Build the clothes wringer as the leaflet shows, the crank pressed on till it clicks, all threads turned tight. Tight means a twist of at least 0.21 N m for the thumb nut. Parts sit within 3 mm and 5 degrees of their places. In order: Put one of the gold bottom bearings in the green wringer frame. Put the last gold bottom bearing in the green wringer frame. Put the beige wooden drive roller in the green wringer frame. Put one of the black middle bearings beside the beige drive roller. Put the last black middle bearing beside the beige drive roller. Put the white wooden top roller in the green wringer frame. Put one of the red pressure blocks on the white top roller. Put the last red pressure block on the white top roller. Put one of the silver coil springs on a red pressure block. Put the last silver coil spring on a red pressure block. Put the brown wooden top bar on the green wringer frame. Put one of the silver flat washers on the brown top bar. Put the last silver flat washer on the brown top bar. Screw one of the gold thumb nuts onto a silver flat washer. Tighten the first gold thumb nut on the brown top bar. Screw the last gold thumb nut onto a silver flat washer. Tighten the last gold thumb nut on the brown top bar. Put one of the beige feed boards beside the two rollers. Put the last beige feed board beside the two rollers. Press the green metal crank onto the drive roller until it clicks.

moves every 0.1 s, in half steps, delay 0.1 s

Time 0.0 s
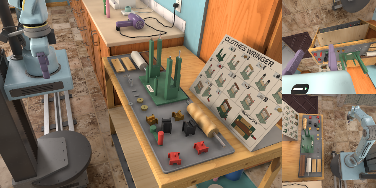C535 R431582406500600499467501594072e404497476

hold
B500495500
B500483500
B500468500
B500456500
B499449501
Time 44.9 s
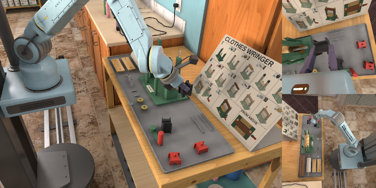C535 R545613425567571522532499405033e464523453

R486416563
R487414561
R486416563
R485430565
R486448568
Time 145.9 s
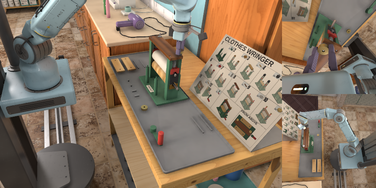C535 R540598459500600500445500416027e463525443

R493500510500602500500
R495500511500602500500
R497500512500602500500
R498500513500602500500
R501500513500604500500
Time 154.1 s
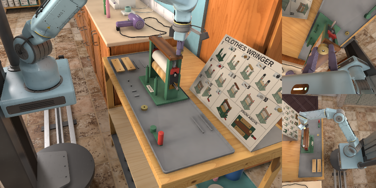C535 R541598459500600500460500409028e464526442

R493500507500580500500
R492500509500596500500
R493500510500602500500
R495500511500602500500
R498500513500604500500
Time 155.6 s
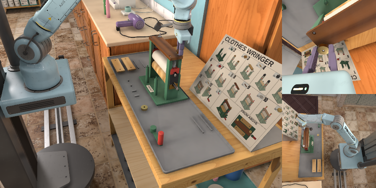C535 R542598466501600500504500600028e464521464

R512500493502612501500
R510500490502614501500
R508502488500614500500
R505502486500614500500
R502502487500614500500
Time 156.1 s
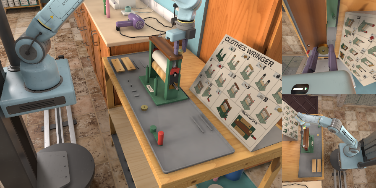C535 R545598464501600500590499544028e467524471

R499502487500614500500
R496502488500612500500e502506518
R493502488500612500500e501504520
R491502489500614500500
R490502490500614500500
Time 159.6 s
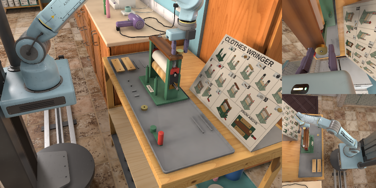C535 R547598464501600499591499542041e468525474

R485500514500384500500
R483500510500386500500
R482500505500386500500
R482500502500386500500
R481500499500386500500
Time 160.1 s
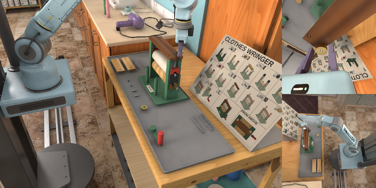C535 R543598467501600500505500600041e465522467

R482500495500388500500
R484500492500392500500
R486498488500392500500
R488500485500390500500e492498458
R492500483500392500500
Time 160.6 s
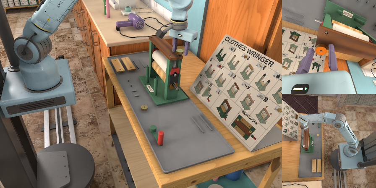C535 R538598465501600500416500555041e462519459

R495500482500394500500
R500500486500396500500
R502500482500396500500
R507500483500396500500
R510500485502400501500
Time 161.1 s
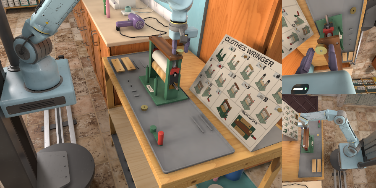C535 R538598460500600499409500459041e461521449

R511500488502406501500e509520465
R511500491501418498500e508520467
R509500494501438498500
R507500504500468500500
R504502508500492500479
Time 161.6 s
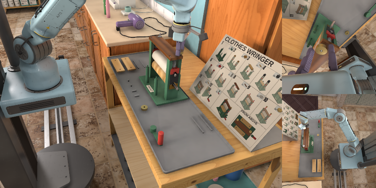C535 R540598458500600500460500408041e463525441

hold
hold
hold
hold
hold
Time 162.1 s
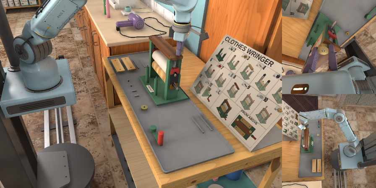C535 R541598459501600500460500408028e464526442

R500500500500510500490
R496500502499536502500
R494500505499564502500
R493500507500586500500
R493500510500598500500
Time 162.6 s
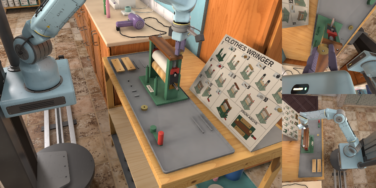C535 R540598460500600500432500427028e463525444

R495500511500604500500
R497500512499602502500
R499500512499604502500
R501500513499604502500
R504500512499604502500
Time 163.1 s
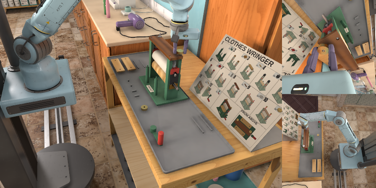C535 R539598463501600501401500515028e462521451

R505500511500606500500e505498525
R508500510500606500500e506500523
R509500508499608502500
R511500505499610502500
R512500503500610500500
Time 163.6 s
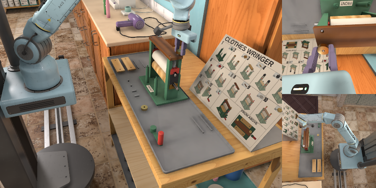C535 R541598466501600500469500595028e464521461

R512500501500612500500
R511500498500614500500
R511500495500614500500
R510500492500614500500
R510500490500614500500
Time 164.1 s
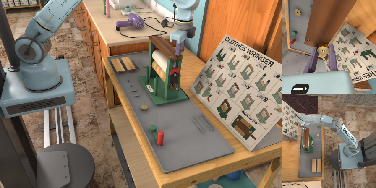C535 R544598465501600500560499580028e466522467

R506500487502614501500
R503500488500614500500
R502500487500612500500
R499500487500614500500
R496500488500614500500e501504520
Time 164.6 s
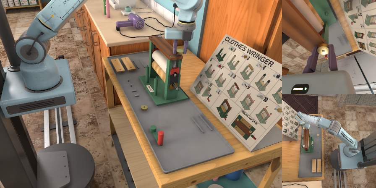C535 R546598462501600499599499486028e468525475

R493500488500612500500
R491500489500614500500
R488500492500612500500
R487500494500612500500
R487500498500614500500
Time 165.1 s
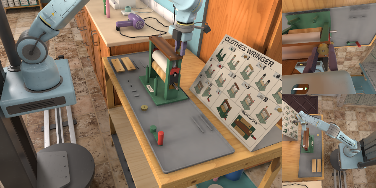C535 R543598459501600499535499406028e468526482

R486500500500614500500
R487500501500608500500
R489500505500598500500
R492500504500574500500
R496500502500538500500
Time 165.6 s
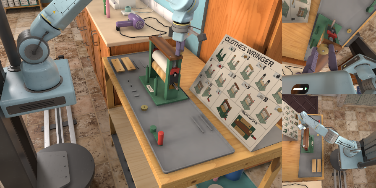C535 R540598459501600500443500418029e468528492

hold
hold
R500500500499500502513
hold
hold
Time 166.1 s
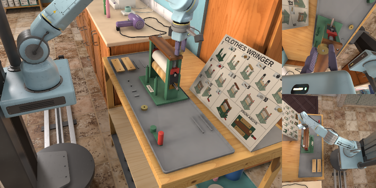C535 R540598460500600499436500423037e468529494

hold
R500500500501498498500
R500500493501480498500e502500497
R501500488500456500500
R505500489500436500500
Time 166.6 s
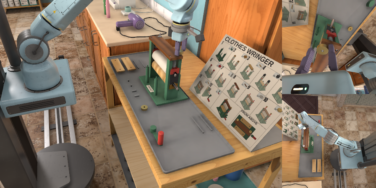C535 R540598459501600499444500417041e468529494

R510500492500422500500
R514500497500416500500
R514500500500416500500
R512498501500428500500
R509500501500446500500
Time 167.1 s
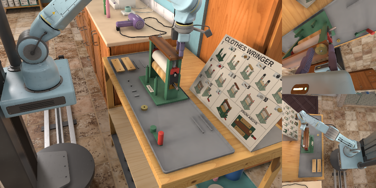C535 R543598457501600499514499401041e468527486

R505502506500470500500
R499500509500490500479
R497500508
hold
hold
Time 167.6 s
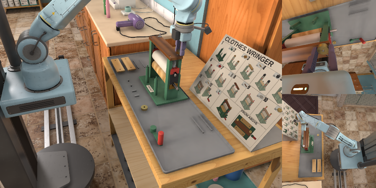C535 R543598459501600499533499406029e468527484

hold
hold
R500500500500504500500
R498500499500520500500
R496500499500538500500
R494500498500550500500
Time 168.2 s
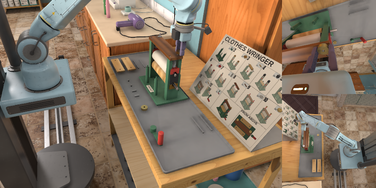C535 R543598459501600499528499404028e468527485

R493500500500552500500
R496500499500534500490
hold
hold
hold
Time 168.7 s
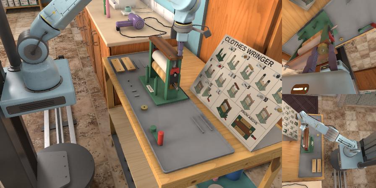C535 R542598459501600500496500400028e468528488

hold
R500500500500502500510
hold
hold
hold
hold
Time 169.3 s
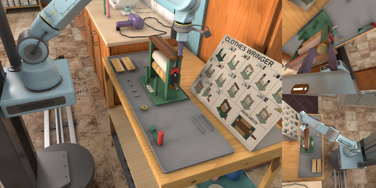C535 R542598459501600499495500400038e468528488

hold
R501498498
R501496496
R493482493500492500500
R478458490500480500500
R455456484500464500503
R432476476500442500500
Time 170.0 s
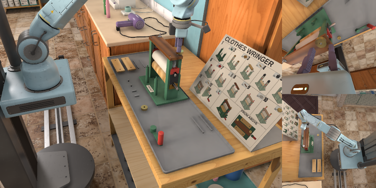C535 R539592457501600499505499400038e466525487

R420496472500430500500
R415502472499426502500
R424514473499424502500
R440532478502424501500
R460552485502424501500
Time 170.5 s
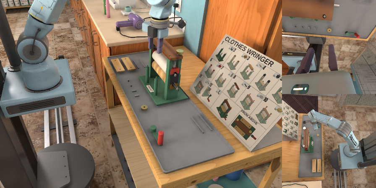C535 R517594449501600500571499430041e448509478

R477570491499424502500
R486584495499424502500
R491590499500426500500
R494588498500426500500
R492592497500424500500
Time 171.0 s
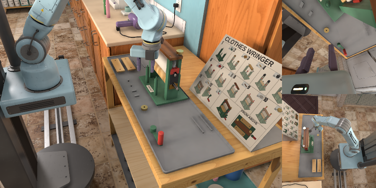C535 R513614448501600499599499487041e452511472

R494592498500424500500
R494588498500426500500
R494588498500426500500
R495584497500430500500
R494572498500440500500
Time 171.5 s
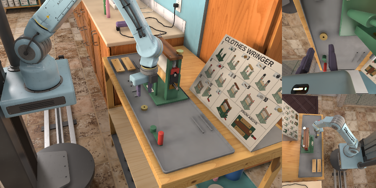C535 R511639447501600499584500555041e464521463

R496550499500458500500
R497526501500478500500
R500510500500492500500
hold
hold
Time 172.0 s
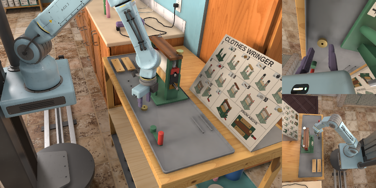C535 R511648447501600499565500576041e469527457

hold
R498510499
R497522498
R497528498
R498526499
R499518497
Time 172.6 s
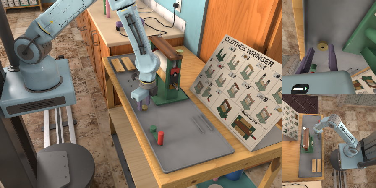C535 R510653447500600499566500575041e471530457

R499512497500500500479
R498506499
R498502499
hold
hold
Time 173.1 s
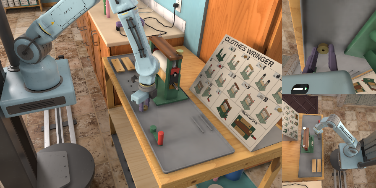C535 R510655446500600499566500575028e473532456

hold
R499478502
R500454507500494500500
R498432525500474500500
R497420544500454500500
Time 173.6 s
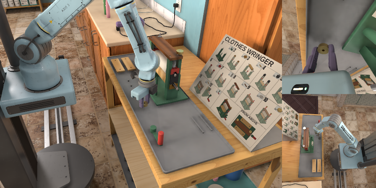C535 R510648447501600499562500578028e470528457

R495412557500440500500e444444515
R496410563500434500500
R496412563500432500500
R495410564500432500500
R495410564500432500500
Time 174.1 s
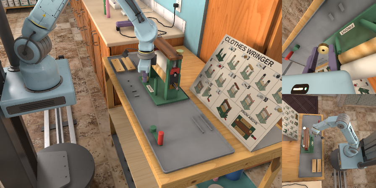C535 R509624463501600499508500600028e455514461

R497410565502432501500
R495410564502432501500
R496412563500434500500
R503422567500432500500
R514436572500432500500
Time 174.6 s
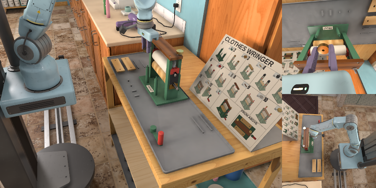C535 R508600481501600500447501585028e441505465

R529456578500432500500
R542474584500432500500
R553490586502434501500
R553498579502442501500
R540500559500456500500
